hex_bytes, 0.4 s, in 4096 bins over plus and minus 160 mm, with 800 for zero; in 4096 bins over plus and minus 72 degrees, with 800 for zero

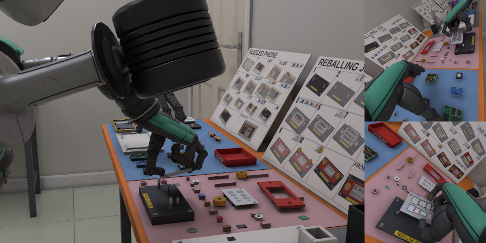R -12 277 786, 1 100 0, 97 -1 24, 26, tips 16 19 107, 16 76 107, 7 45 63, -10 43 56, -22 42 51. L -66 245 1072, 7 95 -29, -79 23 57, 96, tips 15 12 123, 21 -106 124, 4 -106 125, -13 -107 122, -28 -104 102. Base. Camera 335, 0 21 98, 100 0 0

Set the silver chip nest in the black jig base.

75D714945800800800E16800800800800800800800800800800800800800800800800800800800800800000800800800800800800800800800800800800800800800800800800
